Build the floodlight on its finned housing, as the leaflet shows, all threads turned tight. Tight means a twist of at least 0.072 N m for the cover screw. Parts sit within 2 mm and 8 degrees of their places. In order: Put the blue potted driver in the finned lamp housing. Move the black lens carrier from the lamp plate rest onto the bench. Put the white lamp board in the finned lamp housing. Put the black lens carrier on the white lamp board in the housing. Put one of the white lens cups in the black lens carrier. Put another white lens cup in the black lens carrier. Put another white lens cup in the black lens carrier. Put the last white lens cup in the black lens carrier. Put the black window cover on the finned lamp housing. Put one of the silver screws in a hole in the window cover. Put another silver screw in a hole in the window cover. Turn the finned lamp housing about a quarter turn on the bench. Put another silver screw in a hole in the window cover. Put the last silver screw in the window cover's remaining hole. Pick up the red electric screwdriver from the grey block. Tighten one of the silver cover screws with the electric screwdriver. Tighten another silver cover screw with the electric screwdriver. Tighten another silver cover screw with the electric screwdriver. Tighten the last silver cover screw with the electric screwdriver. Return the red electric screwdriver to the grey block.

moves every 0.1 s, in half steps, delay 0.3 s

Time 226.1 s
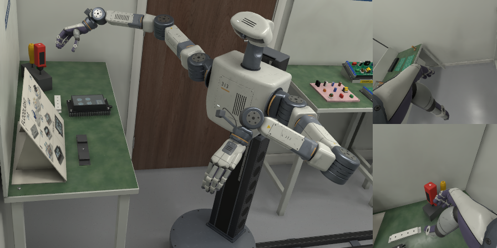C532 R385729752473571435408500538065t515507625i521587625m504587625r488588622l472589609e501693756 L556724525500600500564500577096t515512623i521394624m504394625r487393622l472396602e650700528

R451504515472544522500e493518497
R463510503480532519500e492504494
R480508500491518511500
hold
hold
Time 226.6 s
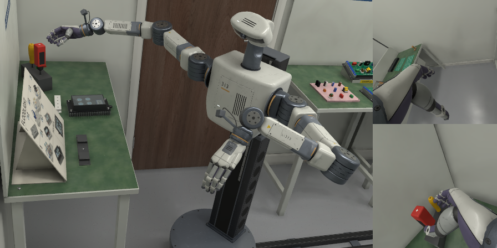C532 R371728758436545438431500572065t515507625i521587625m504587625r488588622l472589609e500699756 L556724525500600500564500577096t515512623i521394624m504394625r487393622l472396602e650700528

hold
hold
R490514484500502500500
R477528468t500503500i500497500m500497500r500496500l500497500
R465534457t500507500i500496500m500498500
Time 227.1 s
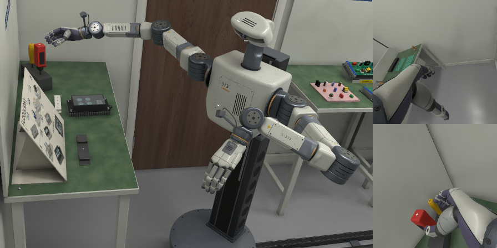C532 R370728758433543439433499574065t515507625i521587625m504587625r488588622l472589609e500698756 L556724525500600500564500577096t515512623i521394624m504394625r487393622l472396602e650700528

R458530461t500504500i500495500m500496500r500496500l500497500
R460524466t500503500i500498500m500498500r500497500l500498500
R467518472t501512499i500493500m500495500r500497500l500497500
R477514478t500503500i500498500m500499500
R485510484t500511498i500493499m500496499
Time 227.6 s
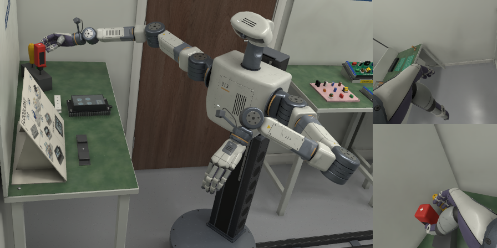C532 R363735750432543440433500575056t515512625i521582625m504584625r488583622l473586609e493700752 L556724525500600500564500577096t515512623i521394624m504394625r487393622l472396602e650700528

Rt499495500i500502500m500499500
hold
Rt500492501
Rt500506500i500494500m500494500r500494500l500495500
Rt500512500i500488500m500488500r500488500l500489500
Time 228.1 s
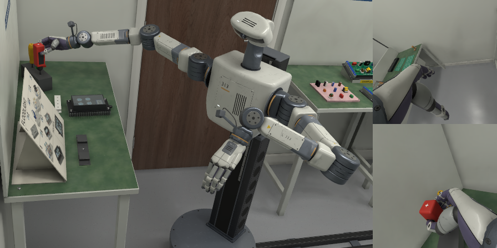C532 R359737746432543440433499575046t515518624i521578625m504580625r488581622l473583609e488702747 L556724525500600500564500577096t515512623i521394624m504394625r487393622l472396602e650700528

Rt500508500i500492500m500492500r500491500l500493500
Rt501507498i500498499m500500499r500496500l500496500
Rt502522494i500493498m500498498r500497499
Rt503535488i500485496m500494497r500496499
R498500499i500483496m500492498r500494499
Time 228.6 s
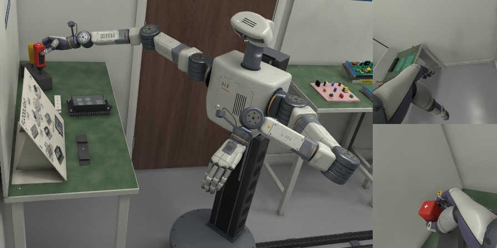C532 R359737746432543440434499575039t515519625i521573626m504572626r488572622l472574609e488702747 L556724525500600500564500577096t515512623i521394624m504394625r487393622l472396602e650700528

Rt503534488i499480495m500489497l500497500
hold
R500500500r500494498
hold
hold
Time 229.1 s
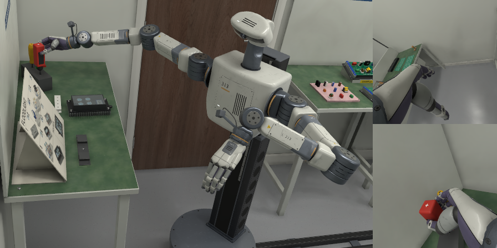C532 R359737746432543440434499575036t515522624i521574625m504573625r487573622l472572609e488703747 L556724525500600500564500577096t515512623i521394624m504394625r487393622l472396602e650700528

R500496500 L500496500
R500488500e500486500 L500486500e498490499
R500472500e500470500 L500472500e500474500
R502454501e500456500 L501458498e500458500
R504442502e502448501 L503448499e500452500
R504436502e502444501 L503440499e498450499
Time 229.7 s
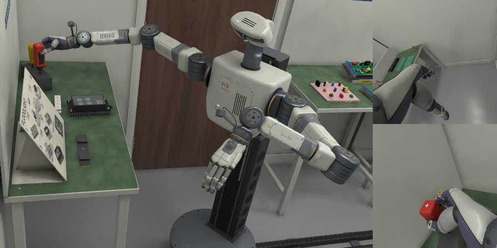C532 R358737746432543440433499575036t515522624i520573625m504573625r487573621l472571609e488702747 L555723525500600500564500577096t515512623i521394624m504394625r487393622l472396602e650700528

R502442501e502446501 L502446501e498450499
R501448498e502448501 L500452500e500452500
R501450498e500450500 L502454501e500452500
R501448498e500450500 L503450499e500450500
R502450501e500452500 L503454499e500452500
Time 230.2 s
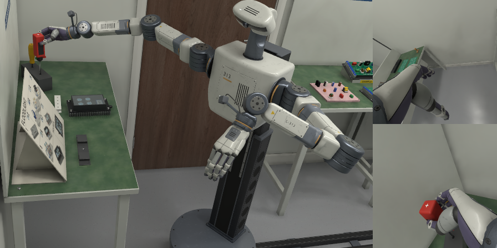C532 R359724746432543440434499575036t515522624i520573625m504573625r487572621l472571609e488689747 L556710525500600500564500577096t515512623i521394624m504394625r487393622l472396602e650688528

R502448501e500450500 L501452498e500450500
R502450501e500450500 L500452500e500450500
R501456498e500456500 L500458500e500452500
R501468498e500466500 L502470501e504464500
Le502478501
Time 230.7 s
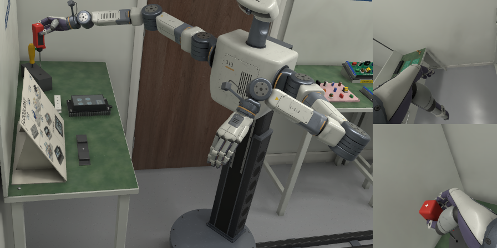C532 R358711746432543440434500575036t515522624i520573625m504573625r487572621l472571609e488677747 L556698525500600500564500577096t515512623i521394624m504394625r487393622l472396602e650676528

R502494501
hold
hold
hold
R522498486500494500500
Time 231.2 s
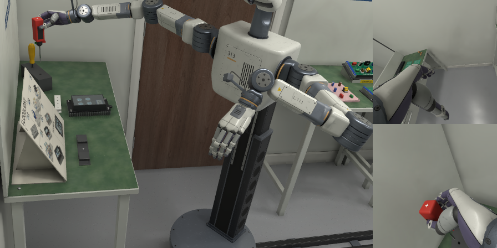C532 R359705746432543440433500575036t515522624i520573625m504573625r487572621l472571609e488670747 L556692525500600500564500577096t515512623i521394624m504394625r487393622l472396602e650668528

R545500468500488500500t502534488r501495499
R567510456500482500500
R576520449498480499500
R580532444498478499500
R579538444499476502500
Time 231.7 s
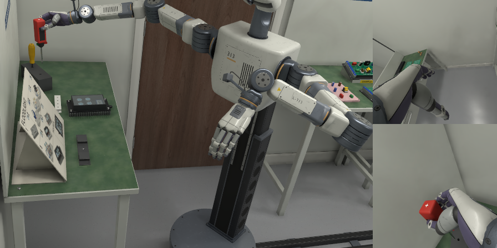C532 R364706742435543437430500571036t515522624i520573625m504573625r487572621l472571609e494668752 L555692525500600500564500577096t515512623i521394624m504394625r487393622l472396602e650668528

R577542443499476502500
R574544444500476500500
R576548445500476500500
R572548449498478499500
R555544461498482499500
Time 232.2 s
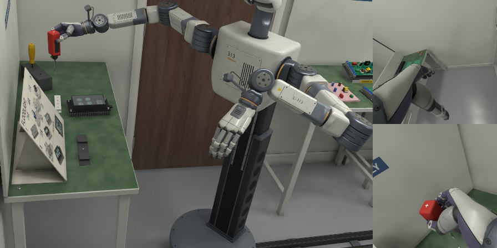C532 R382714730447542427419499559036t514522624i520573625m504573625r487573621l472571609e507675760 L556692525500600500564500577096t515512623i521394624m504394625r487393622l472396602e650668528

R537538473500486500500
R517524486500492500500
hold
hold
hold
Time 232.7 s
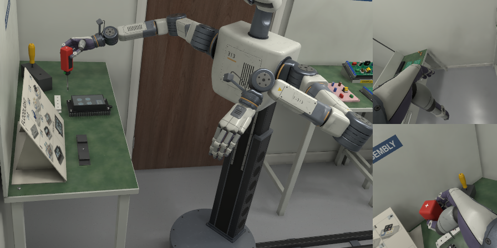C532 R398725718460542419410500544036t514522624i520573625m504573625r487573621l472571609e518689762 L556692525500600500564500577096t515512623i521394624m504394625r487393622l472396602e650668528

R502496501
hold
hold
R502496501
hold
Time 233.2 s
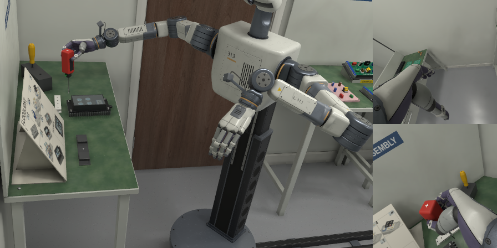C532 R398727718461542418410500543036t514522624i520573625m504573625r487573621l472571609e518690762 L556692525500600500564500577096t515512623i521394624m504394625r487393622l472396602e650668528

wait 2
R507500479501500503500
R512504459
R513510453501500503500
R510512465 L501500498
R504512482
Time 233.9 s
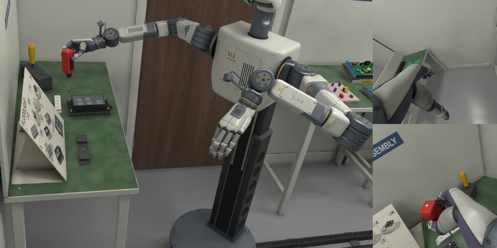C532 R399727715461542418410499543036t514522624i520573625m504573625r487573621l472571609e518689762 L556692525500600500564500577096t515512623i521394624m504394625r487393622l472396602e650668528

R501510494
R500510500
R502508501
R502506501
R502506501
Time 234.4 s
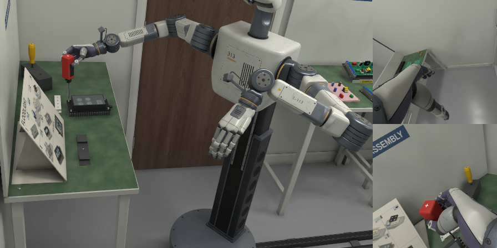C532 R400730709460542418410498543036t514522624i520573625m504573625r487573621l472571609e517690762 L555692525500600500564500577096t515512623i521394624m504394625r487393622l472396602e650668528

R502506501
R502508501
R502512501
R500516500
R500516500
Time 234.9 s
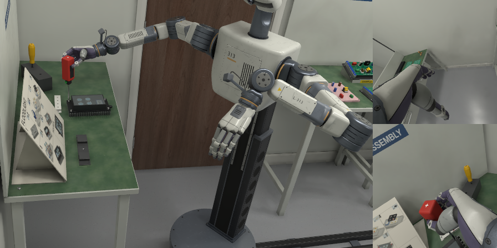C532 R401731709460541418410498543036t515522624i520573625m504573625r488573621l472571609e518691761 L556692525500600500564500577096t515512623i521394624m504394625r487393622l472396602e650668528

R500516500
Rt500534488i500480495m500490498
hold
hold
R500516500
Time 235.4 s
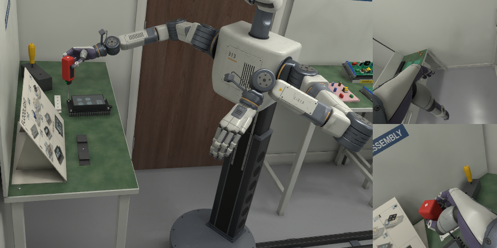C532 R401732709459541418410497543036t516522624i521573625m504573625r488572621l472571609e518693761 L556692525500600500564500577096t515512623i521394624m504394625r487393622l472396602e650668528

hold
hold
Rt499534488
hold
hold
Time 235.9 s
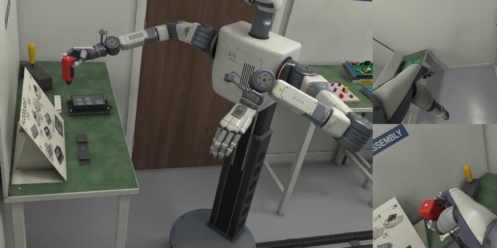C532 R401732709460541418410497543036t516522624i522573625m504573625r488572621l472571609e518694761 L556692525500600500564500577096t515512623i521394624m504394625r487393622l472396602e650668528

hold
hold
hold
R500516500
Rt498533488r500496499
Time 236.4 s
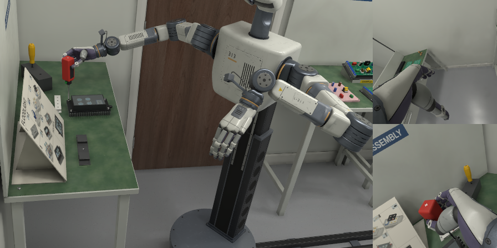C532 R401732709460541418410497543036t516522624i522573625m504573625r488572621l472571609e518694761 L556692525500600500564500577096t515512623i521394624m504394625r487393622l472396602e650668528

hold
hold
hold
hold
hold
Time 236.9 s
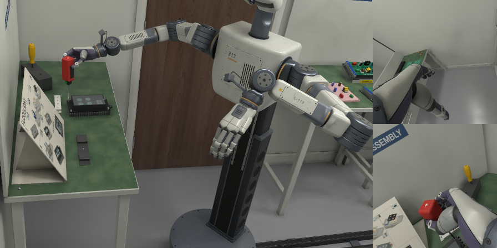C532 R401732709460541418410497543036t516522624i522573625m504573625r488572621l472571609e518694761 L556692525500600500564500577096t515512623i521394624m504394625r487393622l472396602e650668528

hold
hold
hold
R500514500
hold
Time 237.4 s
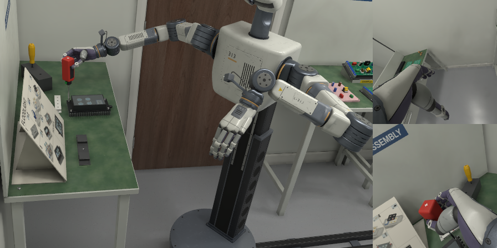C532 R401732709460541418410498543036t516522624i522573625m504573625r488573621l472571609e518694761 L556692525500600500564500577096t515512623i521394624m504394625r487393622l472396602e650668528

hold
R500514500
hold
hold
hold
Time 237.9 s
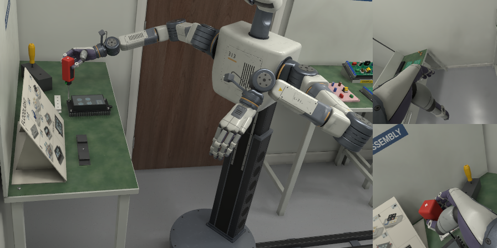C532 R401732709460541418410498543036t516522624i522573625m504573625r488573621l472571609e518694761 L556692525500600500564500577096t515512623i521394624m504394625r487393622l472396602e650668528

hold
hold
Rt497533488m501490497
hold
hold
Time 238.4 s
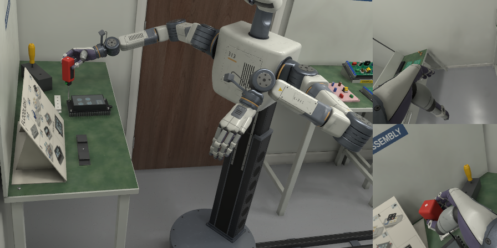C532 R401733709460541418410498543036t515522624i522573625m504573625r488573621l472571609e518694761 L556692525500600500564500577096t515512623i521394624m504394625r487393622l472396602e650668528

hold
hold
Rt500531489i498478494m500487496
R496514500
R496514500
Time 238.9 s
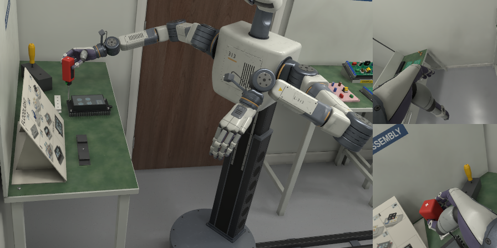C532 R401733709461541418409498542036t513524623i522575626m505575626r488576622l472571609e518695760 L556692525500600500564500577096t515512623i521394624m504394625r487393622l472396602e650668528

hold
Rt502530491r501492498
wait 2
R497508501
R497502501
R497498501
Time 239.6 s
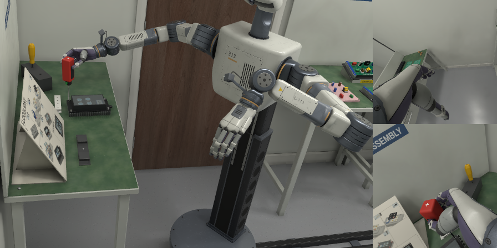C532 R401733709462541417409498542036t513524623i521575626m505575626r488576622l472571609e518695760 L556692525500600500564500577096t515512623i521394624m504394625r487393622l472396602e650668528

R497496501t503531490
hold
R499496502501502503500
R497496503501494503500
R497498503501484503500t505532490
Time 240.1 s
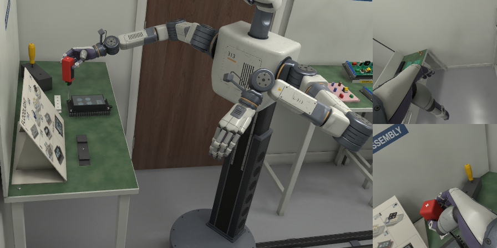C532 R401732709462542417409499541036t512523623i520574626m505575626r488576622l472571609e518693761 L556692525500600500564500577096t515512623i521394624m504394625r487393622l472396602e650668528

R497498503501480503500
R497498503501480503500
R499496502500486500500
R500492500
R503490499
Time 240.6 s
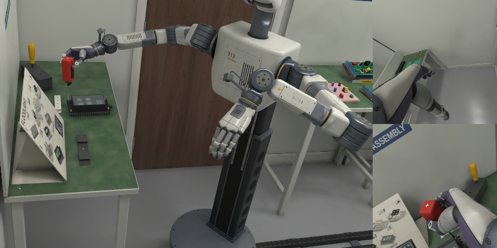C532 R401732709470542414405499532036t514522624i520573625m504573625r488574621l472571609e518700758 L555692525500600500564500577096t515512623i521394624m504394625r487393622l472396602e650668528

R503486499i500481495m500490497r500496500
R503484499
R500482500
R500486500
hold
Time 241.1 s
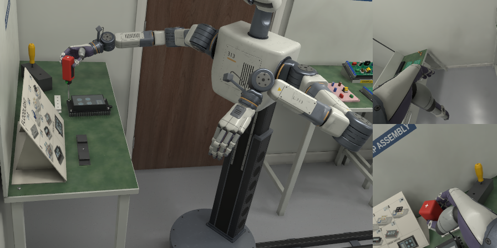C532 R401731709476542412404499526036t514522624i520573625m504573625r488573621l472571609e517702757 L555692525500600500564500577096t515512623i521394624m504394625r487393622l472396602e650668528

hold
Rt503532490r500495499
hold
R502496501
R502490501
R504480486499504502500
R506470463501510503500
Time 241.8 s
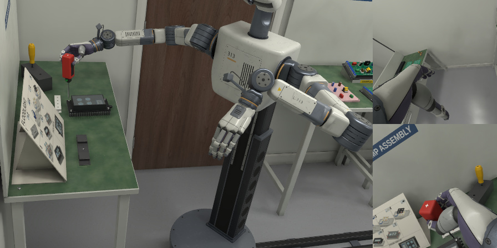C532 R400728709475542412404499526036t514522624i520573625m504573625r487573622l472571609e517700758 L555692525500600500564500577096t515512623i521394624m504394625r487393622l472396602e650668528

R510470445500512500500
R512480440500512500500
R511490441500512500500
R510494445500512500500
R509506447500510500500e444402483 Le499500502
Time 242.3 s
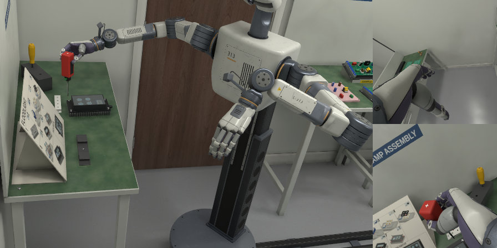C532 R402723702470542414405498533036t514522624i520573625m504573625r487573622l472571609e516691761 L556692525500600500564500577096t515512623i521394624m504394625r487393622l472396602e650668528

R508522458500510500500e449438477
R506524472500508500500
R502512490
R503502499
hold
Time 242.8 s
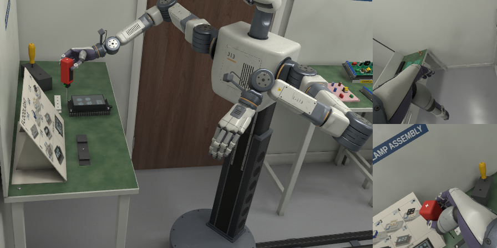C532 R404726689461542418409498542036t514522624i520573625m504573625r487573622l472571609e504668758 L555692525500600500564500577096t515512623i521394624m504394625r487393622l472396602e650668528

hold
R509500500
R519504498501500498500
R522510499
R518512499
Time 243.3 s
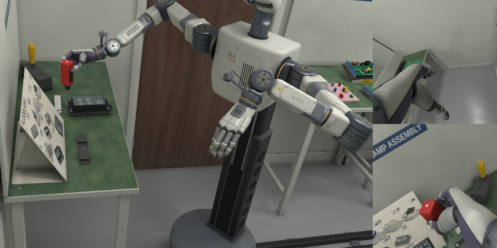C532 R404726688461542418409498542036t514522624i520573625m504573625r487573622l472571609e503667758 L556692525500600500564500577096t515512623i521394624m504394625r487393622l472396602e650668528

R511512501
R504510500
R500510500
R500508500
R500508500
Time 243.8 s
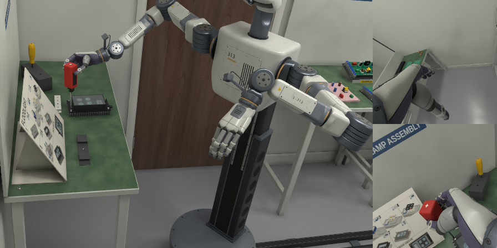C532 R408729688461542418409499542036t514522624i520573625m504573625r487573622l472571609e504667758 L556692525500600500564500577096t515512623i521394624m504394625r487393622l472396602e650668528

R502506501
R502506501
R502508501
R500512500
R500516500
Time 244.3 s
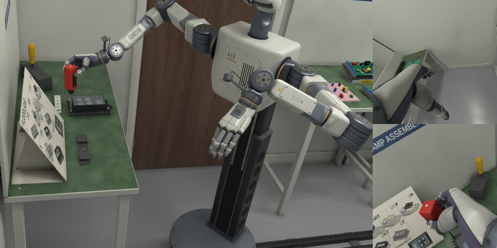C532 R408731688461542418409499542036t514522624i520573625m504573625r487573622l472571609e504669758 L556692525500600500564500577096t515512623i521394624m504394625r487393622l472396602e650668528

R500516500
R502516501501500498500
hold
hold
hold
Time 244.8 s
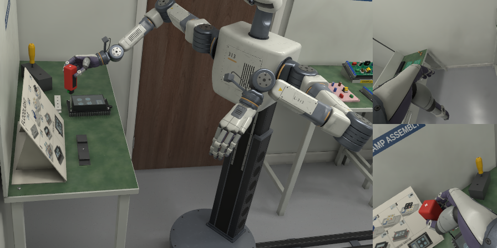C532 R408732688460541418410497543036t516522624i521573625m504573625r488572621l472571609e503670758 L556692525500600500564500577096t515512623i521394624m504394625r487393622l472396602e650668528

hold
Rt500531490i500481495
R501514498
hold
hold
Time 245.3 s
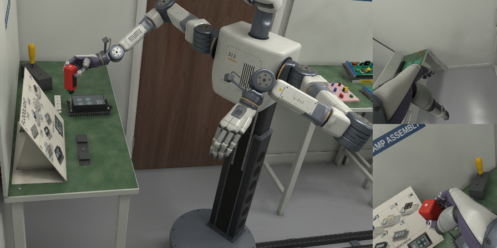C532 R408732688460541418410497543036t516522624i521573625m505573625r488572621l472571609e503670758 L556692525500600500564500577096t515512623i521394624m504394625r487393622l472396602e650668528

R500514500
hold
R500514500
Rt499531490
hold
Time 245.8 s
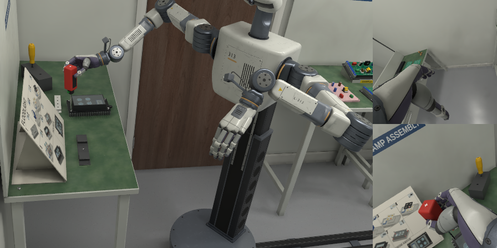C532 R408732688460541418410497543036t517522624i522573625m505573625r488572621l472571609e503670758 L556692525500600500564500577096t515512623i521394624m504394625r487393622l472396602e650668528

hold
R500514500
hold
hold
hold
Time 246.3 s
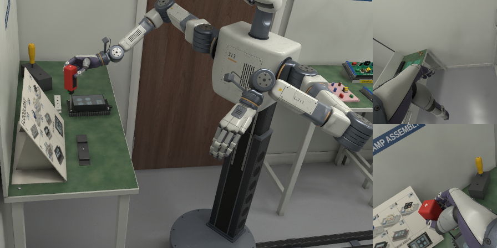C532 R408732688460541418410497543036t516522624i522573625m505573625r488572621l472571609e503670758 L556692525500600500564500577096t515512623i521394624m504394625r487393622l472396602e650668528

hold
Rt498531490m500491497
R500514500
hold
hold
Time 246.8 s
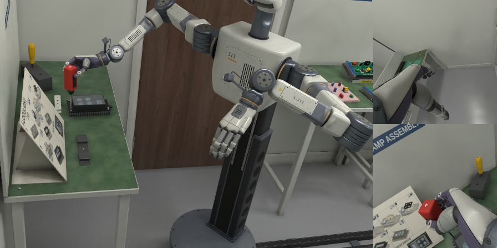C532 R408732688460541418410497543036t516522624i522573625m505573625r488572621l472571609e503670758 L556692525500600500564500577096t515512623i521394624m504394625r487393622l472396602e650668528

hold
hold
hold
hold
hold
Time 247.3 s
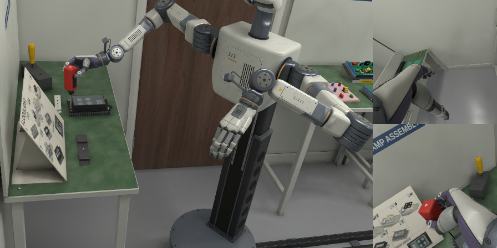C532 R408732688460541418410497543036t516522624i522573625m505573625r488572621l472571609e503670758 L556692525500600500564500577096t515512623i521394624m504394625r487393622l472396602e650668528

hold
Rt497532489
hold
hold
R500512500
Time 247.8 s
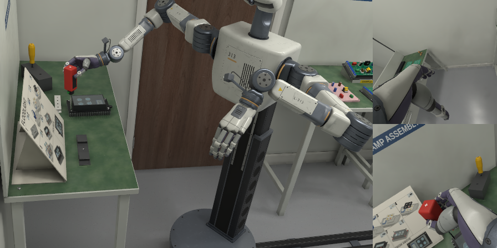C532 R408733688460541418410498543036t516522624i522573625m505573625r488572621l472571609e503670758 L556692525500600500564500577096t515512623i521394624m504394625r487393622l472396602e650668528

hold
hold
hold
hold
hold
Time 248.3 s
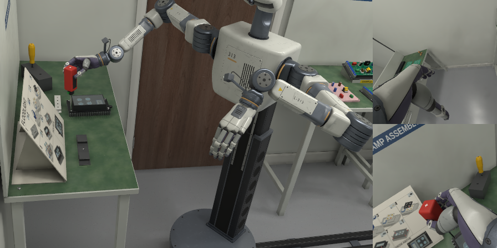C532 R408733688461541418409498542036t515522624i522573625m505573625r488573622l472571609e503670758 L556692525500600500564500577096t515512623i521394624m504394625r487393622l472396602e650668528

Rt501532489i499479494m500488496r501493498
hold
hold
hold
R499506502
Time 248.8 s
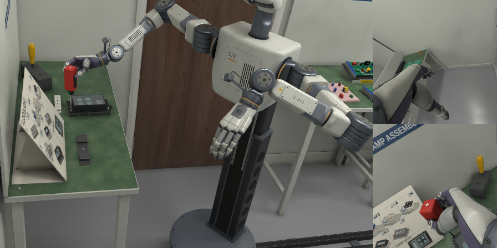C532 R408733688462541417409498541036t513524623i522574626m505575626r488576622l472571609e503670758 L556692525500600500564500577096t515512623i521394624m504394625r487393622l472396602e650668528

R499500502
R497498501
R499496502t503531490m500487496r500493498
R499496502
hold
R497496503501494503500
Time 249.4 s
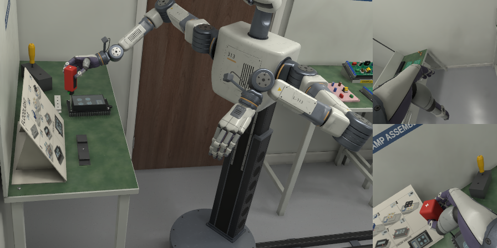C532 R408732688463542417409499541036t513524623i522574626m505575626r488576622l472571609e503670758 L556692525500600500564500577096t515512623i521394624m504394625r487393622l472396602e650668528

R497496503501486503500t505531490
R498494504501484503500
R498496504499488502500
R498498505501492503500t504533489i499479494r500495500e522544506
R498502505502494501500e499506497
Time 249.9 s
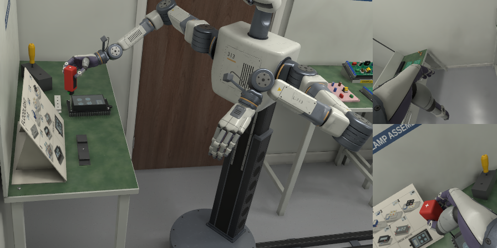C532 R408732688469542415406499533036t514522624i521573625m504574625r488574621l472571609e507676760 L555692525500600500564500577096t515512623i521394624m504394625r487393622l472396602e650668528

R502502501502492501500e485478495
R503500499501492498500e488480497
R503498499i499480494m500489497r501494499e496484500
R500494500e498492499
R501488498e500492500 Le499502502
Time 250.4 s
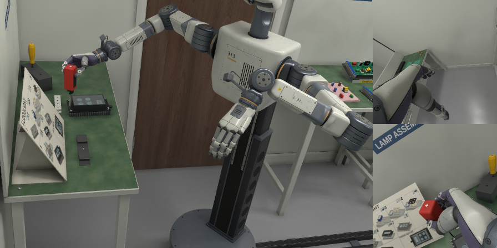C532 R408732688474542413404497527036t514522624i521573625m504573625r488573622l472571609e508679760 L556692525500600500564500577096t515512623i521394624m504394625r487393622l472396602e650668528

R500480500e500492500
R503482499e505488504
R501484498
Rt503532489i500481495m500491497r500495499
hold
